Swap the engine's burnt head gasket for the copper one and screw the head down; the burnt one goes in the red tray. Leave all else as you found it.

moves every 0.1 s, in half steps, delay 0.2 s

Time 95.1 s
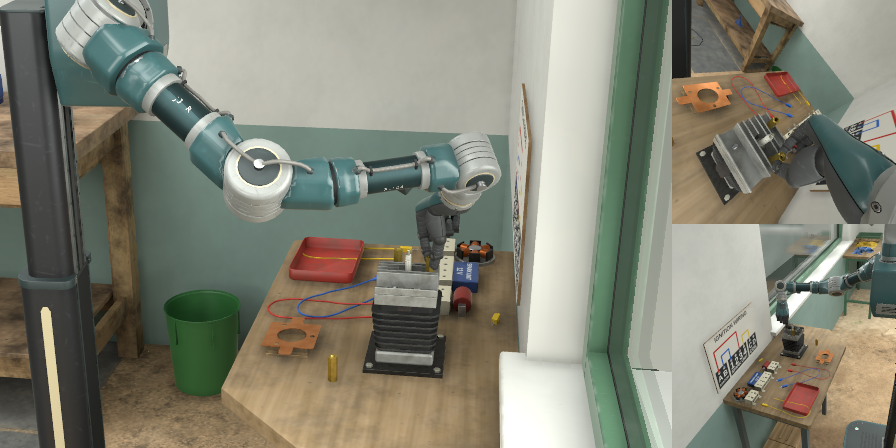C521 R538661636500600500469500595002t516536624i516559625m507545563r490543556l478542551e470614597

hold
R498500502500508500500t499507498i501492498
R498500502500522500500t500501500i500500501
R498500500498560500500t500499500i500501500e456524462
R498502500498598500500t500499500i500501500
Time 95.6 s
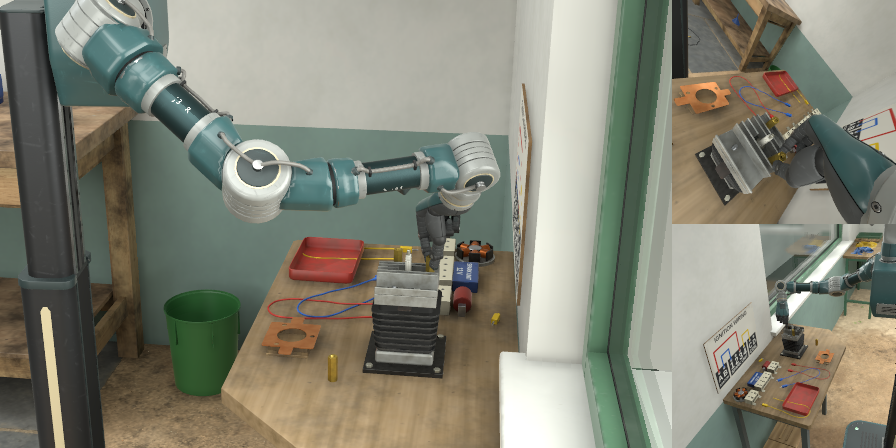C521 R538661636500600500480500598004t516535624i515561626m507545563r490543556l478542551e468615596

R496498501500616500500t500498500i500501499
R494496503500618500500i500502499
R497496505498616500500t501498499e433550498
R499498504496616503500
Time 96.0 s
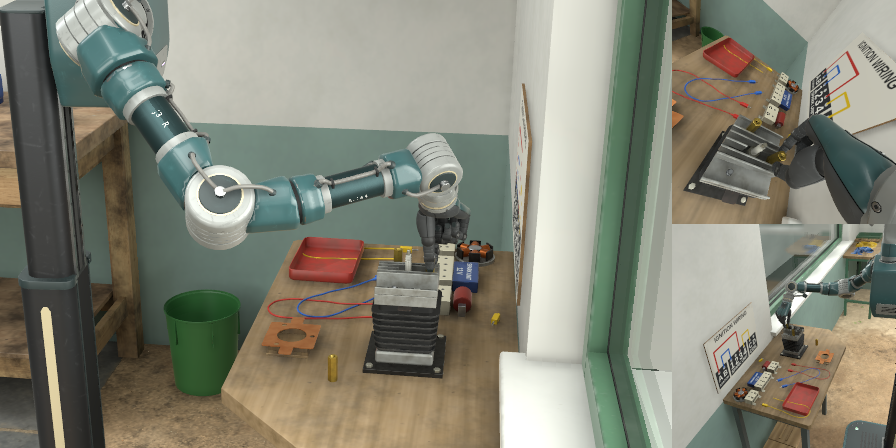C521 R538661635499600499547501588006t516532624i516562625m507545563r490543556l478542551e453622586

R501498504495620507500t500498500m500498503r500498504l501498502e471550545
R500498502495622509500t499498501m500499504r500499504l501498505
R498498502497624509500m499499507r500498507l501498505
R498498500499624504500r500500504l500500502
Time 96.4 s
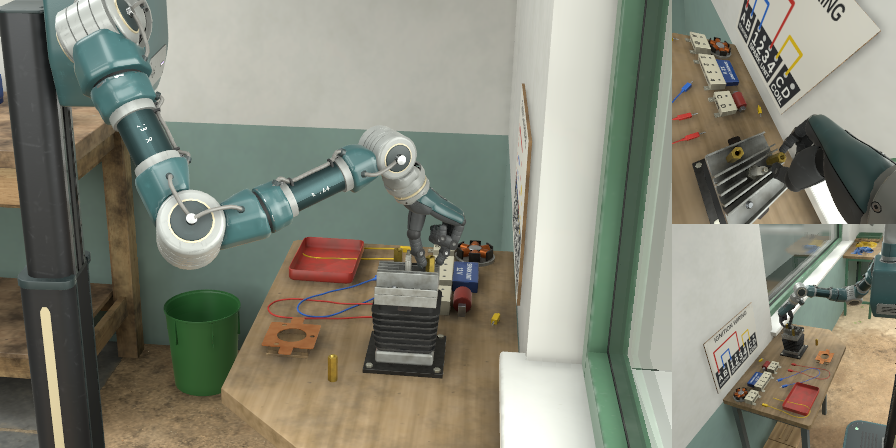C521 R537661636494600499597506524009t516530624i516564625m507544565r490542559l479540553e446632594

R496498501497624496500r500500503l500500502
R494500503493624493500m500500502r500500502l500500502e527520595
R493500505491624493500i499500501m500500502r500500502e541504597
R495498505491622497500m500500502r500500502l500500502e552488599
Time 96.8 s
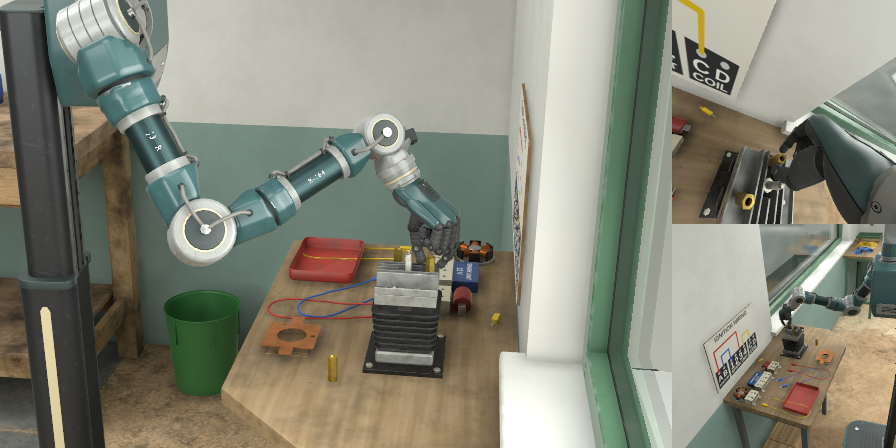C521 R537661636496600504581505442009t516530624i516564625m506543570r490541564l478539557e449639612

R495500505494604499500m500500502
R497498505496580501500m500500502r500499501l501500501e537482585
R494500503496546503500r500499501e520490564
R495500505498518502500
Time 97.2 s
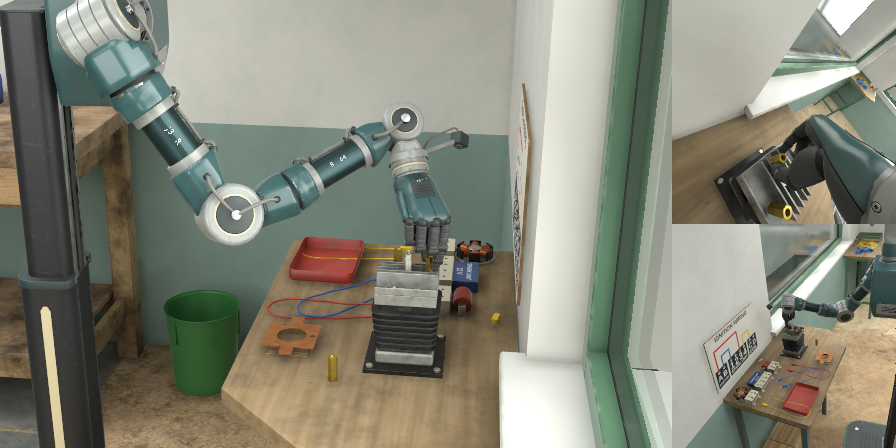C521 R537661636501600501521501402009t516530624i515564626m506543573r490541566l478539559e457636630

hold
R498498502
hold
hold
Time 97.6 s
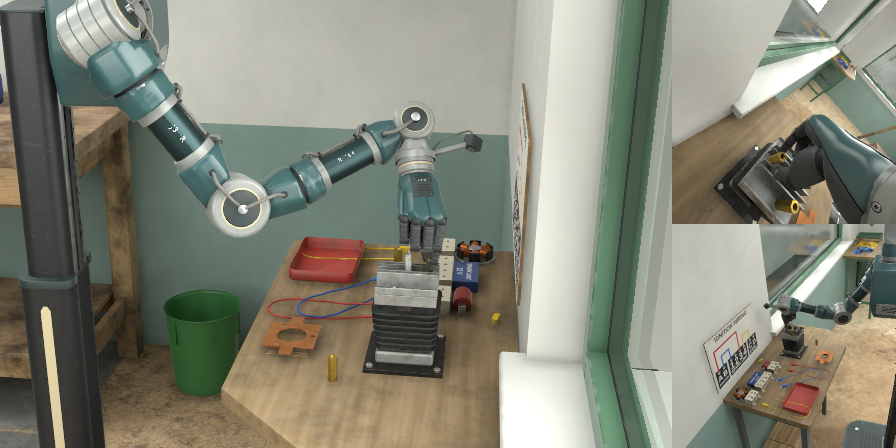C521 R537661636500600500513500401009t516530624i515564626m506543574r490540566l479539559e458636634

hold
R499498504
hold
hold
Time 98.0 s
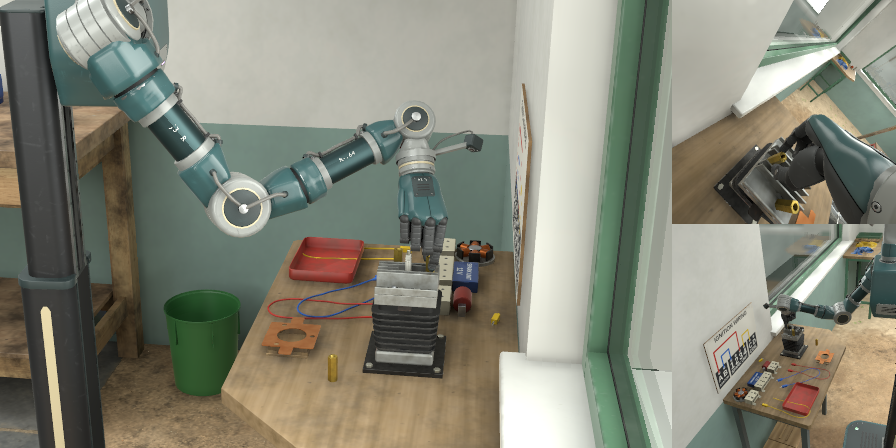C521 R537660636500600500513500401009t516530624i515564626m506543574r490540566l479539559e458636634

hold
Rt500505500i501493500
R496500503500498500500
R496500503500494498500t500505500
R496500503500488498500t500502499i501494498
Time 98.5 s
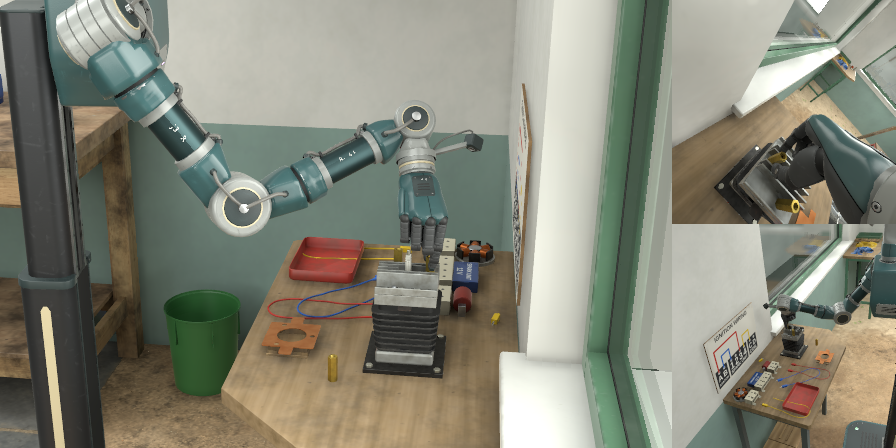C521 R537660636500600500514500401004t516533625i515561627m506543574r490540566l479539559e458636634

R498498502500470500500t500507497i502489496m500500498r500500498l500500498
R498498502500446500500t500511496i502486495m500500497r500500497
R500498502500414500500t501513496i503484494m500500497r500500497l501500497
R500496502500390498500t501512496i503486494m500500497r500500497
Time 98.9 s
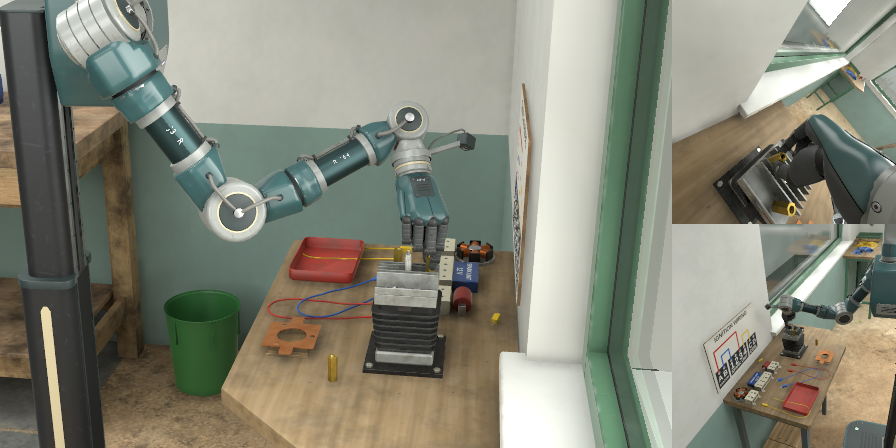C521 R537661636500600500534500406002t516535624i516559626m506543572r490540564l479539558e455638629

R500496502500378498500t501507498i502490497m500500497r500500497l501501498e452504384
R500496502500374498500t500505499i500493498m500500497r500500497l500500498
R500498502500374500500t501506498i500492498m500500497r500500497l500500498
R500498502500376500500t501509497i501490496m500500497l500500498
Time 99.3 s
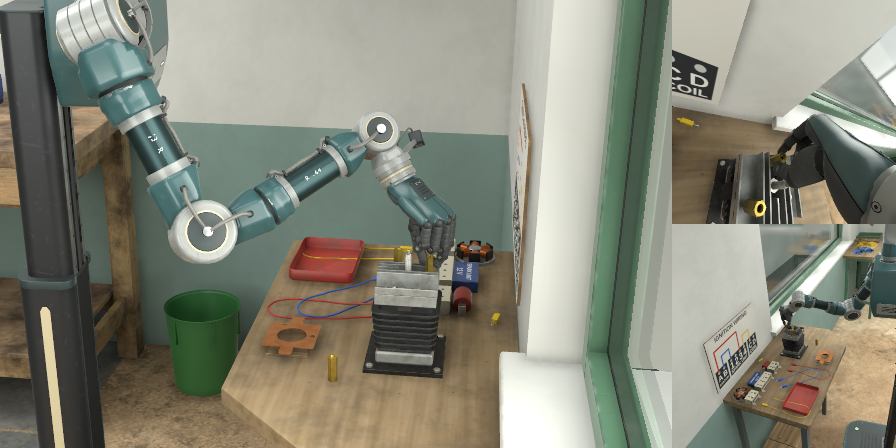C521 R537661636500600500592500462002t515534624i516559626m506543568r490540561l479540555e445639608

R500498502502378500500t501511496i502489496m500500497r500501497l500501498
R500498502502380500500t501514495i502487495m500500497l500501498
R500498502502382500500t502515495i503485495m500501498
R500498502502384500500t502516494i503485494m500501498r499501499l500501499
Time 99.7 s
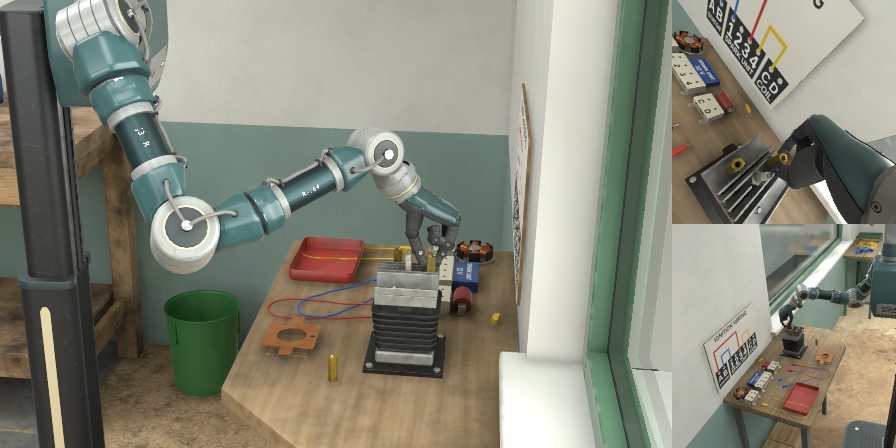C521 R537661636499600499589501546002t516534624i516558625m506544565r490541558l479540552e445630589

R500498502502384500500m500501499
R500500502502382500500t501516495r500501499l500501499
R500500502500380500500
R498500502500376502500
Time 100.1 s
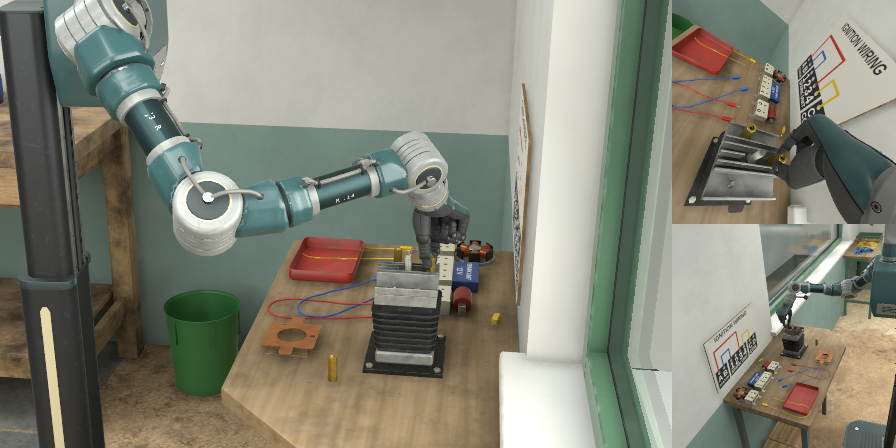C521 R538661636500600500527500596002t517534624i517558625m506545563r490542557l478541551e457620588

R499500504500378502500r499502499
R499500504500384502500
R498496502498414500500
R496492503498458502500
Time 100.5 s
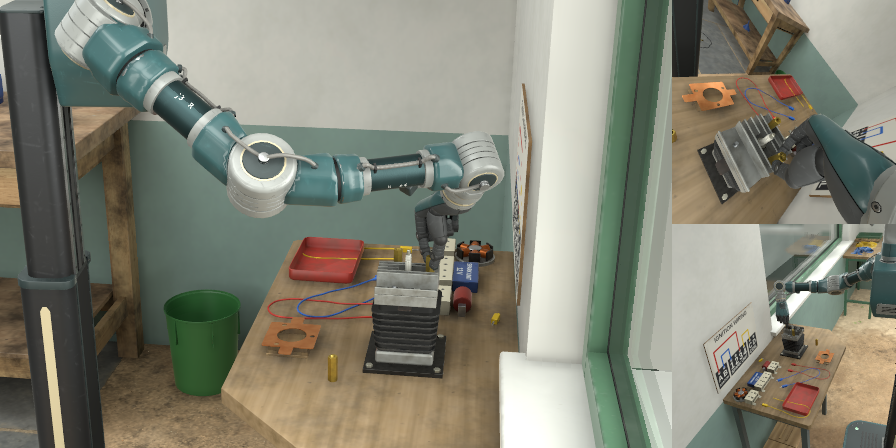C521 R538661636501600501439500579002t517535624i517558625m506545563r490543556l478542551e475609601

R494492501498488502500
hold
Rt500510497i501489497
Rt500506498i500494498
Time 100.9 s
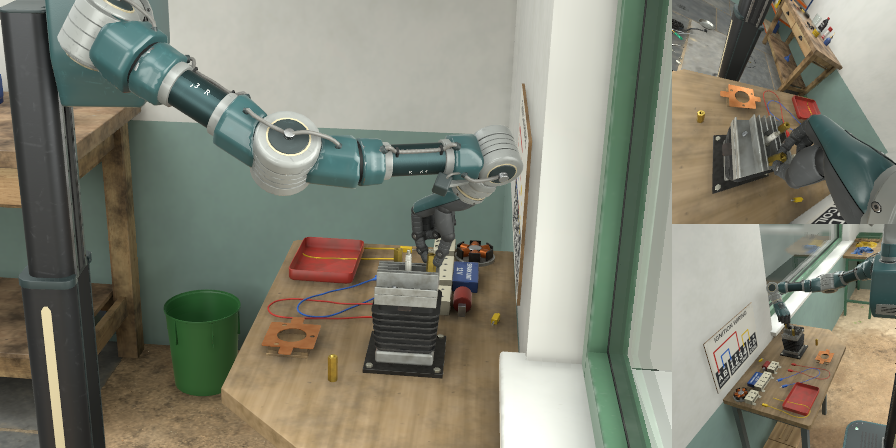C521 R538660636500600501431499572002t516535624i517558625m506545563r489543556l478542551e479606605

Ri500493498
Rt500506498r500500501l500500501
R496498501
hold
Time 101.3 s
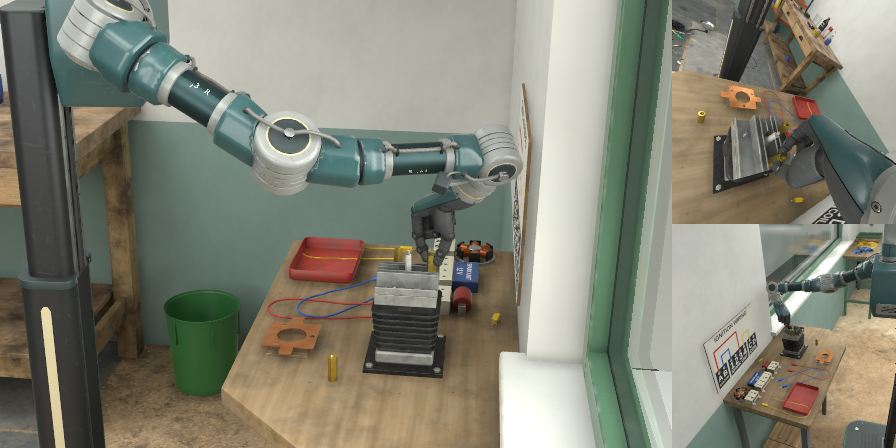C521 R538660636500600500431500572003t516534624i516559626m506545563r490543556l478542551e479606605

R496498501
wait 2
R496482501500502500500
R494462499500508500500
R482432489500522498500e482492446
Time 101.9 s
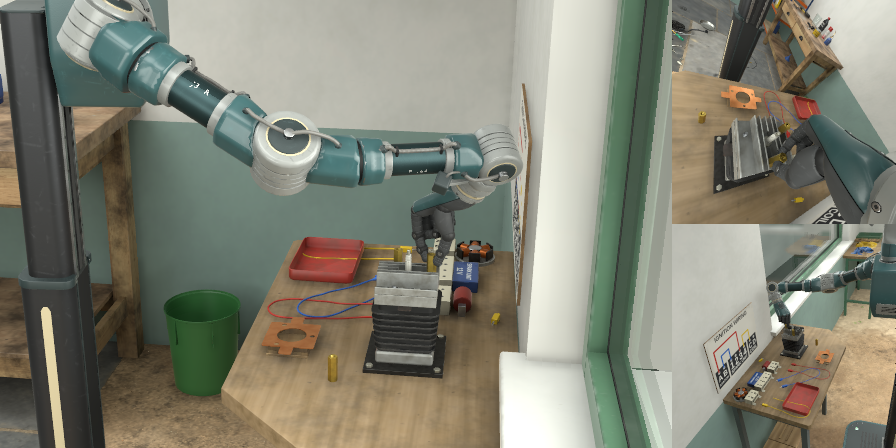C521 R538660636500600500431499572003t516534624i516559626m506545563r490543557l478542552e479606605

R464416475500538498500e457488407
R434438450500556500500t500507498m500500501e418498373
R406480431500570502500t501509497i502490497e378522367
R395524425500580502500t501511497i502489496m500501500r500500499e348534378
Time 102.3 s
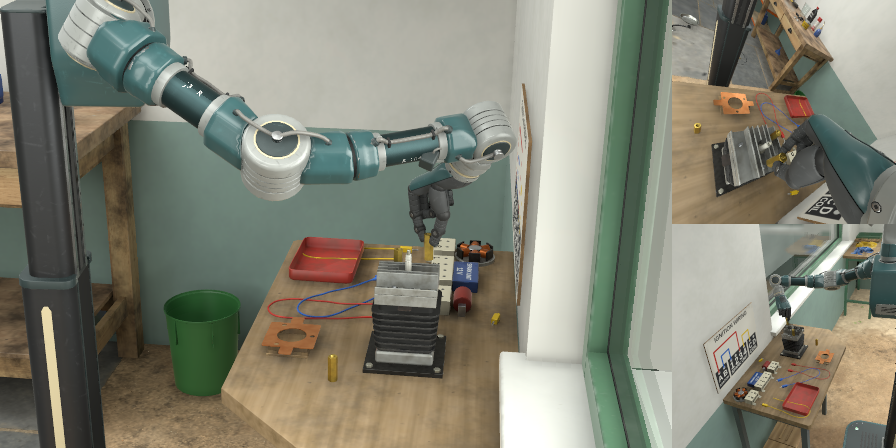C521 R533646632501600500446501584003t516534624i516559626m506545563r490543557l478542552e469605587

R400554428500586500500t501512496i502487495m500500499l501500499e334520394
R411578435500588500500t501514496i502485495e334498410
R420590442502588500500t502516494i503484494
R430600450502586500500
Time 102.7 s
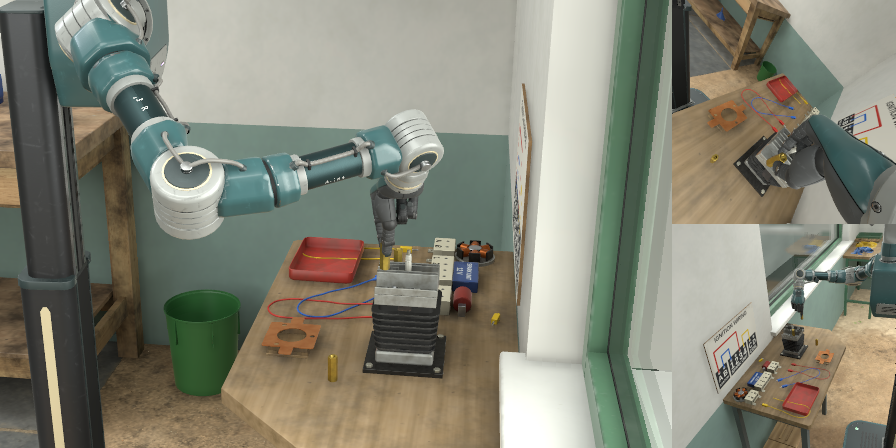C521 R513653616500600499501501600003t516534624i516558625m507545563r490543556l478542551e436608564

R438608455500582500500
R452616465500574500500
R463618473500564500500
R477602485500546500500
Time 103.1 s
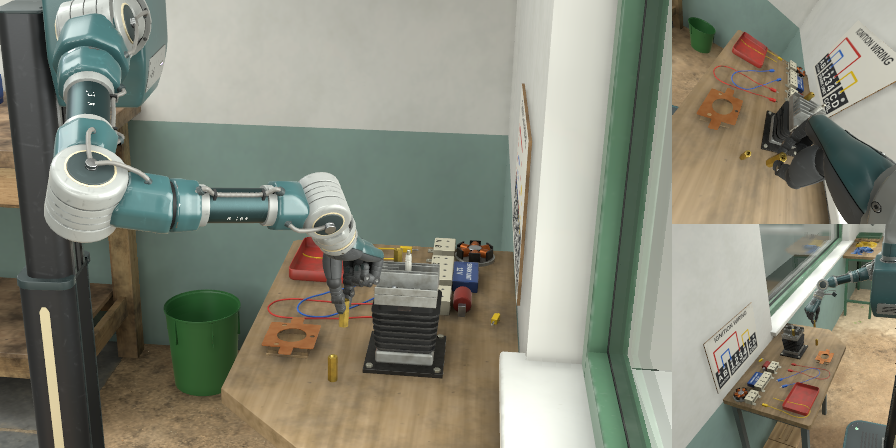C521 R499674606500600500557500582002t516535623i517558626m507545562r490543556l478542551e413604557

R487580494500530498500
R496554501500514498500
R496534503
R498514502
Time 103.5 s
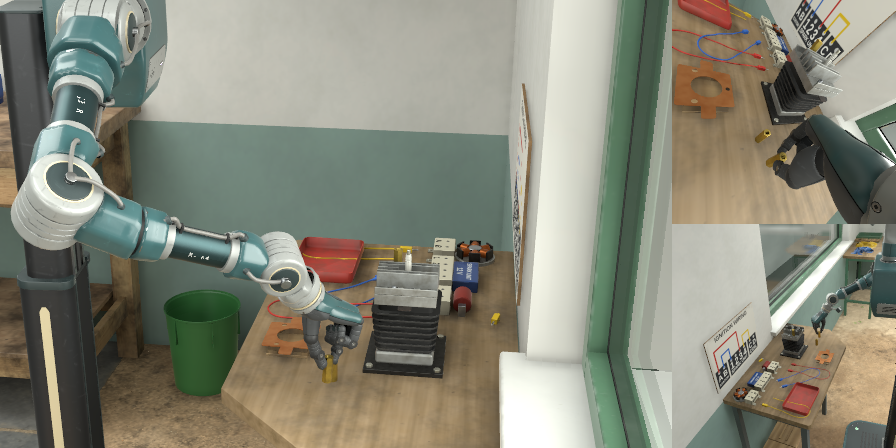C521 R495694603500600501579500562002t516535623i517558626m507545562r490543556l478542551e409610560

R498504502t502509497i500489496
R498500502t501505499i499493498
hold
Ri501494498m500500501l500500501
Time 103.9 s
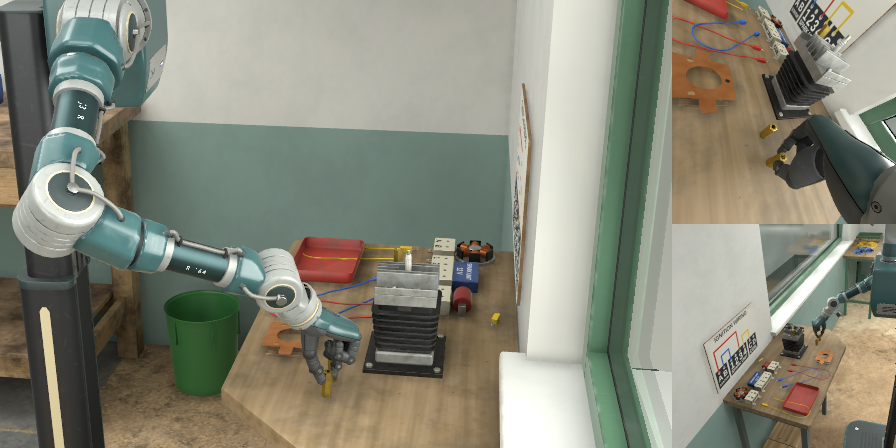C521 R495696603500600500579500562002t516535623i516558626m507545562r490543556l478542551e409612561

Rt501507498
hold
R500498502
R500498502500502500500
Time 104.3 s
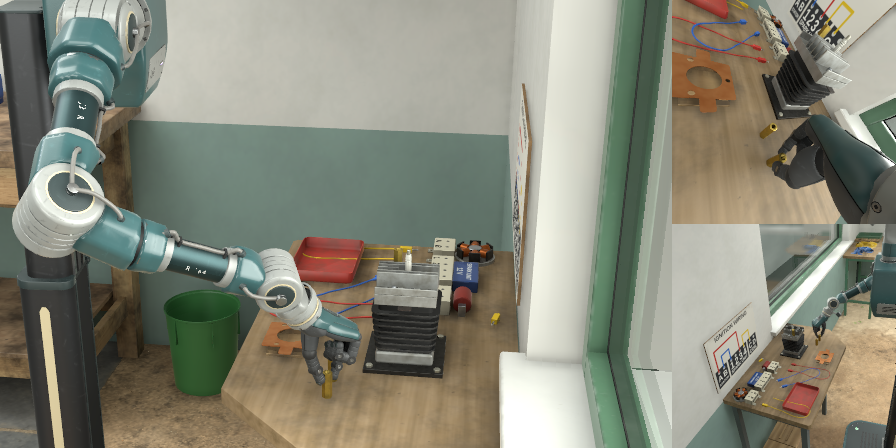C521 R495696603500600500579500562003t516534624i516559625m507545563r490543556l478542551e409612561

hold
hold
R498498502500498500500t501505499i501495499
Rt500502500i500498500
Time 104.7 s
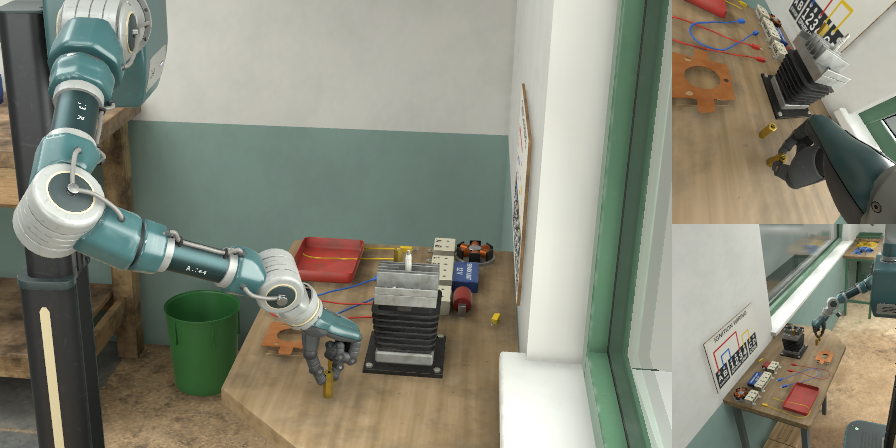C521 R495696603500600500579500561003t516534624i516559625m507545563r490543556l478542551e409612561

R498500502500498500500t500499500i500501500
R498498502t500499500
R496484503t500498500i500502500
R499466504497502496500t500498500i499502500
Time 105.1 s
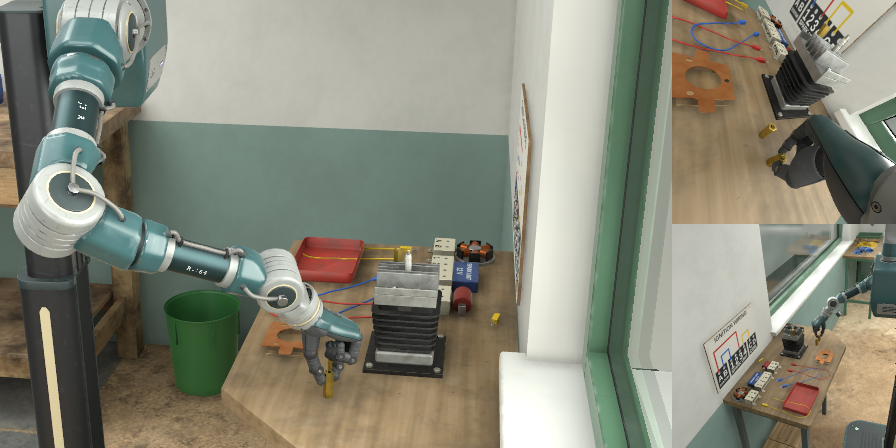C521 R495696603500600501579500562005t516533624i516560626m507545563r490543556l478542551e409612561

R502442516496516486500t500494500i499507500m500499502r500499501l500499501e469488493
R506424527494532475500t499495500m500498504r500500503e434522516
R510418539498546464500t499496500m500500503r500499504l500499503e404568557
R516422540502554457500m500500507r500497505l501498506
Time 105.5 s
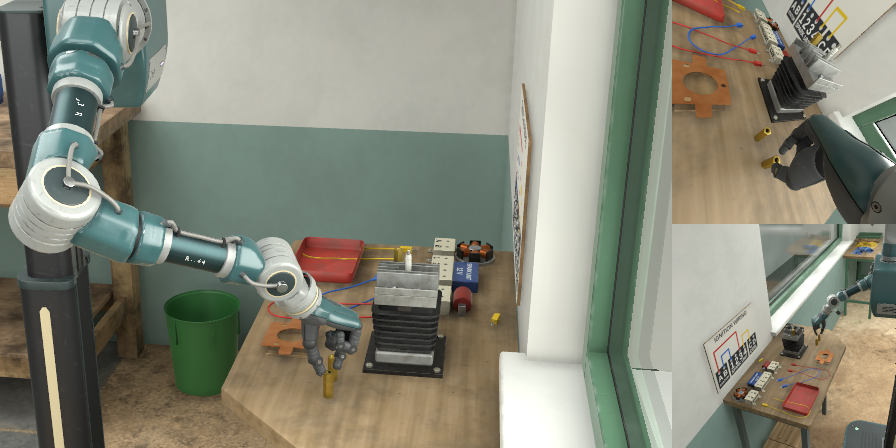C521 R496688604506600499583496556011t516529624i515565626m507544565r490542557l478541552e403611561

R521428543505558455500r500498506e404618638
R528426550517570455500m500500505l500500503e432616662
R536420563530580459500r500500502l501500502e469606681
R544420572541584477500m499500502r500500502e530594669
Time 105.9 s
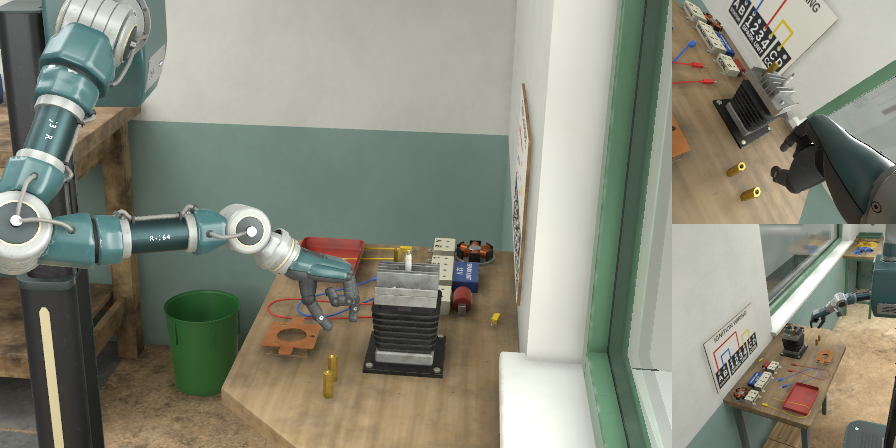C521 R501672612533594494593469522015t515526624i515568626m507543572r490540563l478539558e384634586

R550424577548584495500e590578652
R554436575543578514500l500500501e639560642
R553448571535570529500e667536652
R555464579529564542500e690504631
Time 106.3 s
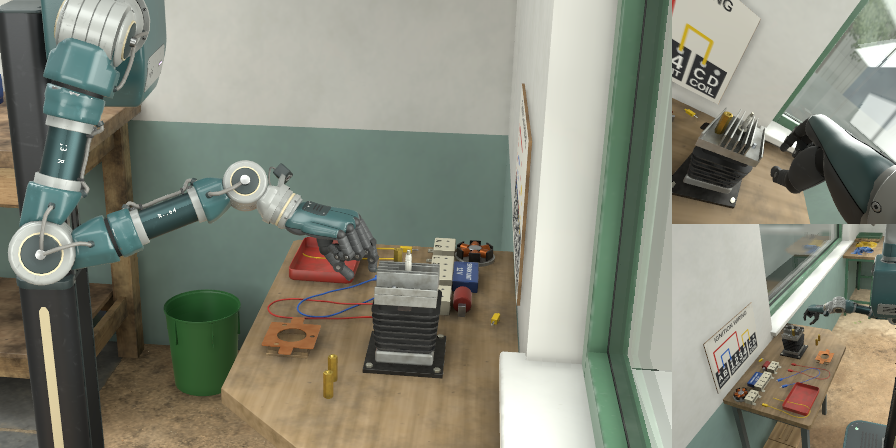C521 R511656627542591497582461458015t515526624i515568626m506543574r490540566l479539559e399650619

R561488592520562552500e708472591
R557510584510556551500e687452548
R537534553504542536500e619460510
R512548523501524518500e552480482
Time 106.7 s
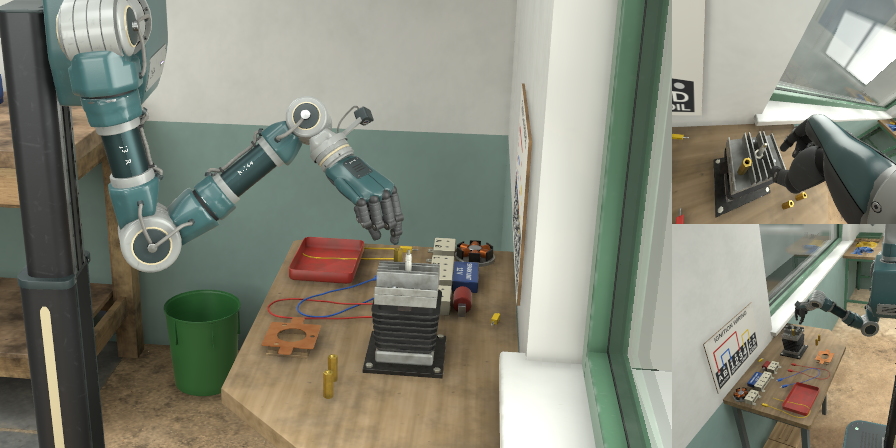C521 R522651643513599501559493420015t515526624i515568626m506543574r490540566l478539560e437647639

R497544505499510508500e514496474
R496530501e502500484
R498514502
R501506504
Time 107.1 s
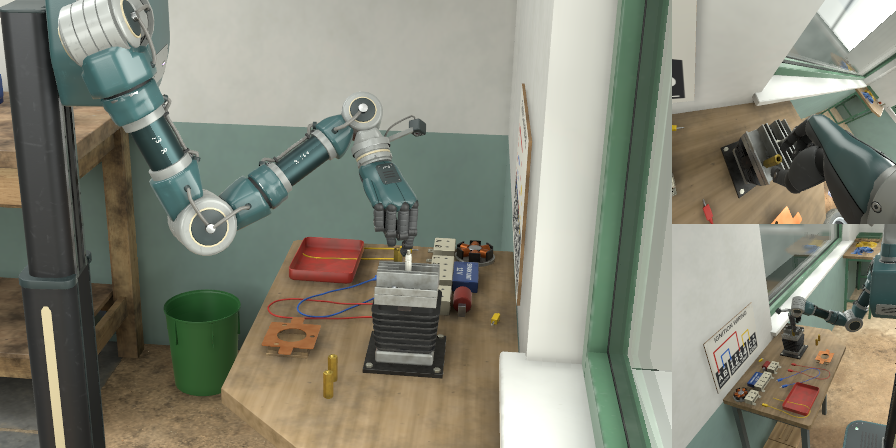C521 R524660646500600500546500411015t515526624i515568626m506543574r490540566l478539560e443644635

hold
hold
R498498502500498498500t499504500i500494499
R496498503500496498500t499509500
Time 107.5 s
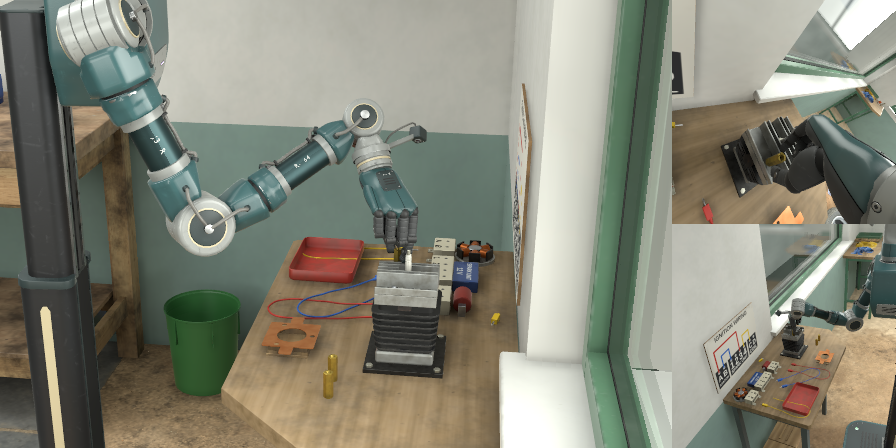C521 R525661647500600500546500411015t515526624i515568626m506543574r490540566l478539560e443644635

R496500503500496500500t500507500i501494500
R498500502500496500500i500496500
R498500502500494500500i500496500
R498498502500490500500t500503499i500497499
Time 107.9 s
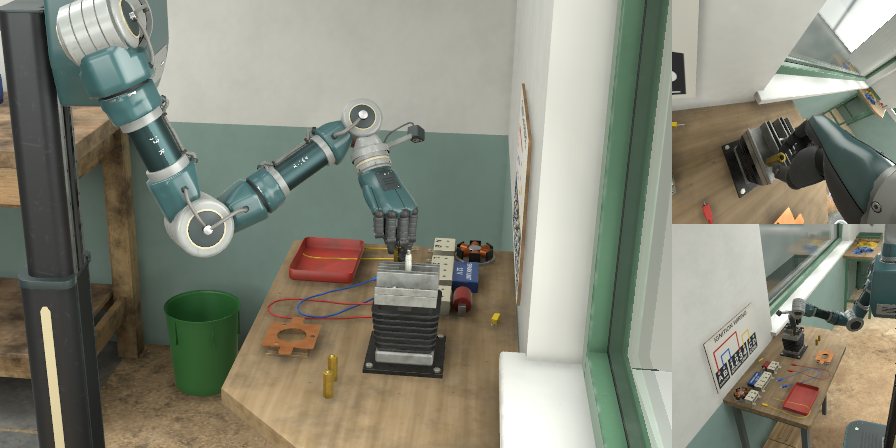C521 R524661647500600500548500412005t515533624i516562625m506543574r490540566l478539560e443645635

R498498502500470500500t501510497i501491497m500500498r500500498l501500498
R498498502500446500500t502516494i503485494m500500497r500500497
R500498500500418498500r500500497l501500497e474504411
R502498500500396498500t502516495i503485494m500500497r500500497e475492378
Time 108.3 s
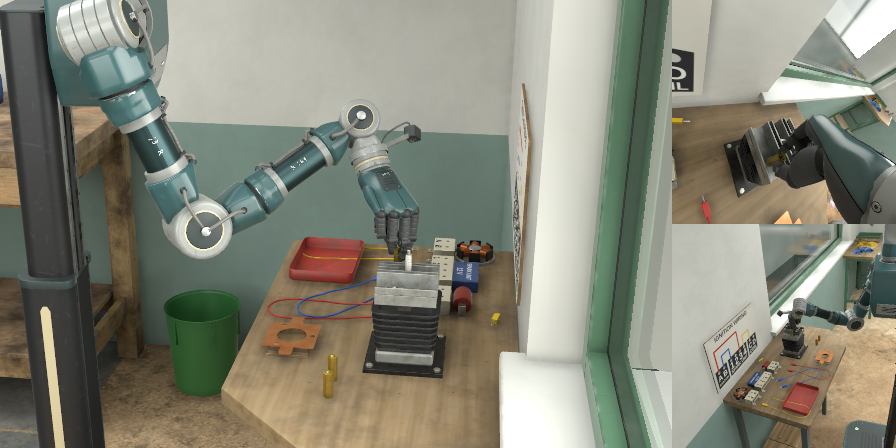C521 R524661647500600500566500424002t515535624i516559625m506544572r490540564l479539558e440646629

R500496502500384500500t502516495m500500497r500500497l501500497
R502496502502382500500m500500497r500500497
R502498502502382500500m500500497r500500497l500500498
R500496502502382500500m500500497r500501497l500500498
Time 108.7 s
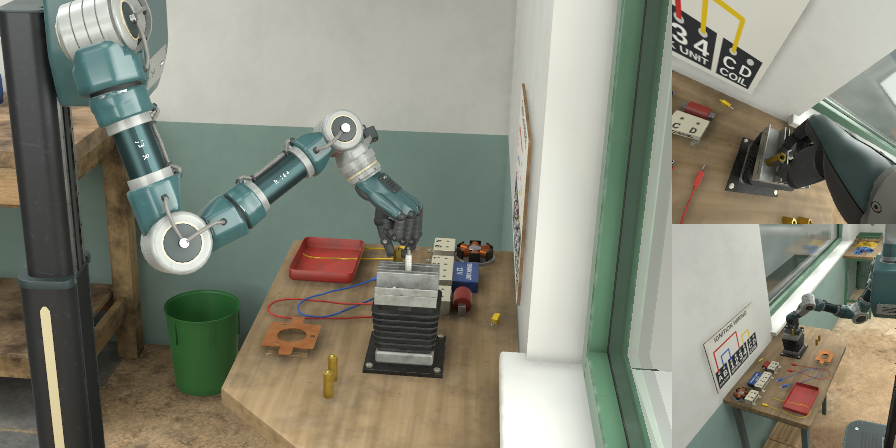C521 R525661647499600499598501482002t515535624i517559625m506544569r490540561l479539555e436643606

R500498502502382500500
R500498502502382500500m500500497r500501498l500501498
R500498502502382500500
R502498502502382500500
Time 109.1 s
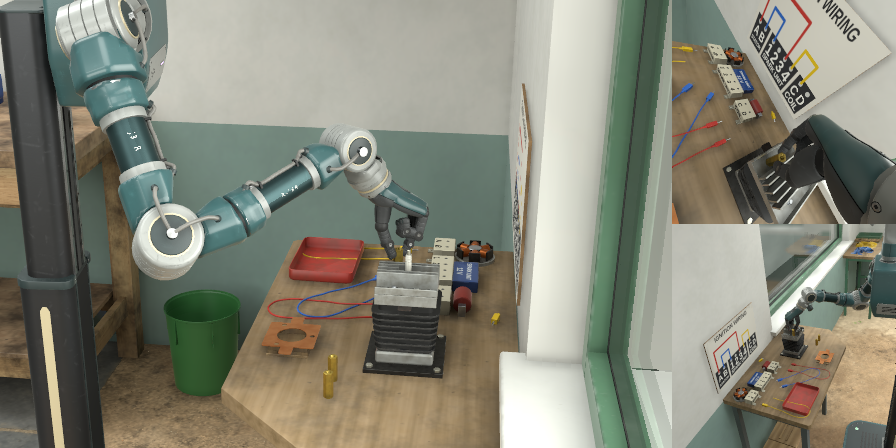C521 R525662646499600499580501560002t515535624i517558625m506544566r490541558l479539553e441631587

R502498502502382500500m500501498r500501499l500501499
R500498502502382500500
R498498502500380500500
R498498502500384502500r499501499l500501499
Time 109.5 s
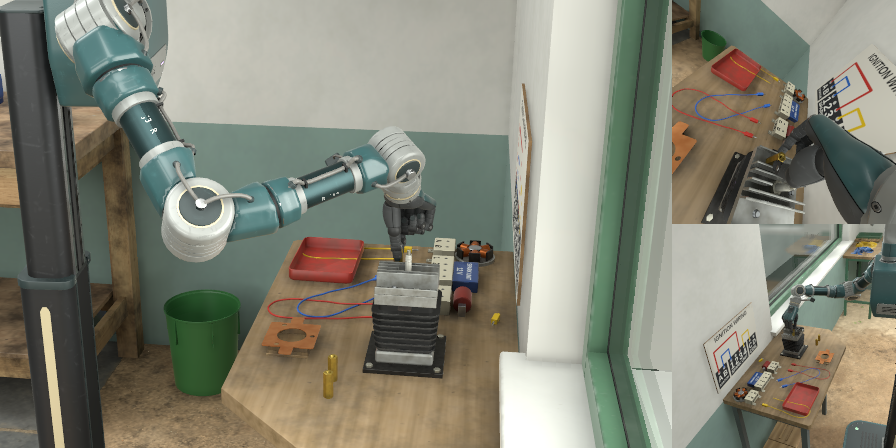C521 R525662646500600500509500600002t516535624i517559625m506545563r490542557l478541552e456622588

R498498502500404502500
R498498502500428502500
R498498502498458500500
hold
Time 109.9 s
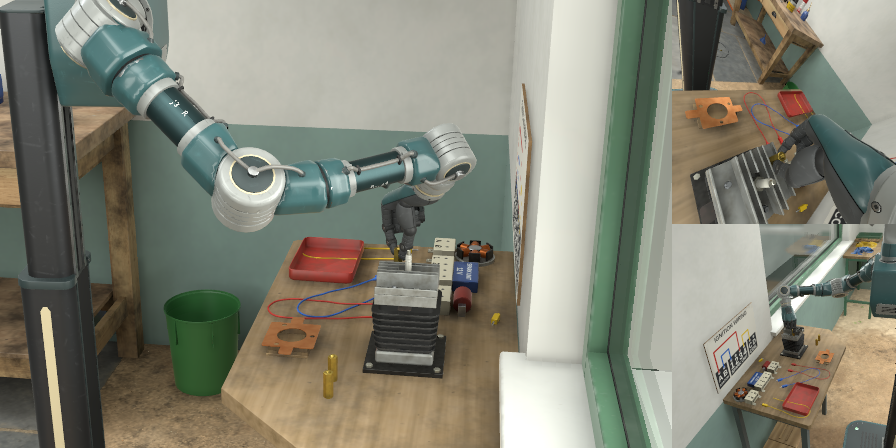C521 R525662647500600501436499577002t516536624i517559625m506545563r490542556l478542551e470615598

hold
hold
R498498502500508500500t502511496i501488496
R498498502500522500500t500504499i500496499
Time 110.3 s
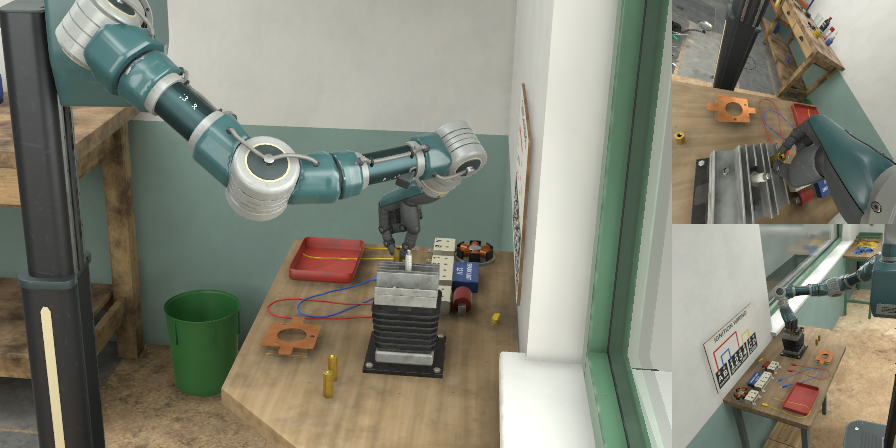C521 R525661647500600500431500572002t516536624i517559625m506545563r490542556l478542551e471614600

R498500500500560500500t500499500i500501500
R498500500500598500500t500499500i500501500
R498500498500620500500t500498500i500501500e415536434
R498498500500624500500t500498500i500501500
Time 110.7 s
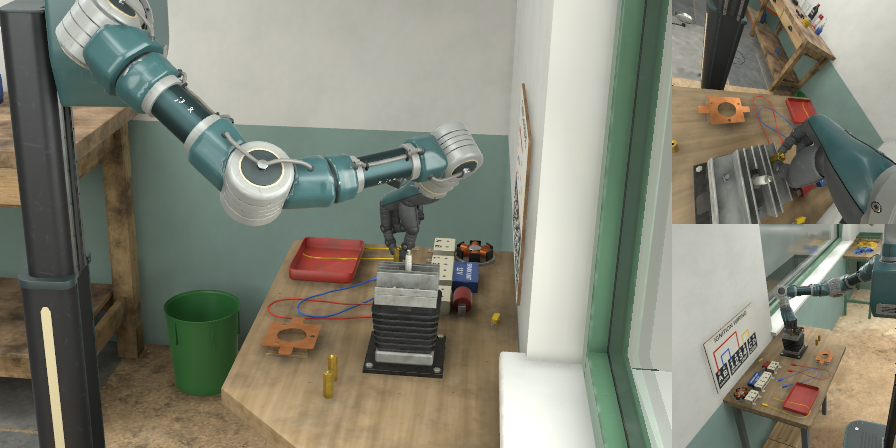C521 R525662647500600500454500589004t515535624i517561625m506545563r490542556l478542551e464618593

R496498503500622500500
R497498505500620498500i500500499
R497498505500616498500t500498500m500499502r500499502l500499501
R497498505500614498500t500498500i499501500m500499506r500499504l500499503e446546516
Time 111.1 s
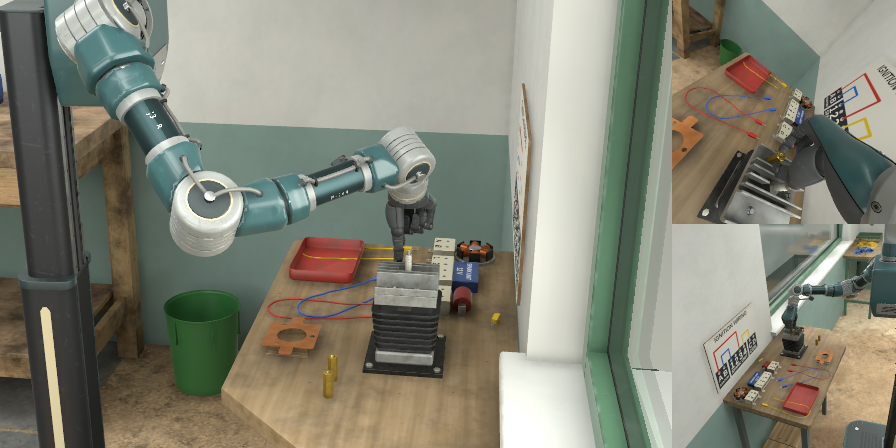C521 R525662646499600500547501588007t515532624i517562625m506545563r490542556l478542551e447624583

R497500505500616500500t500498500r500498507l501498506
R497500505500622500500m500500504r500499506l501499504
R498500502500624498500t500499500m500500502r500500504
R496500503498626498500i499500500m500500502r500500502l500500502
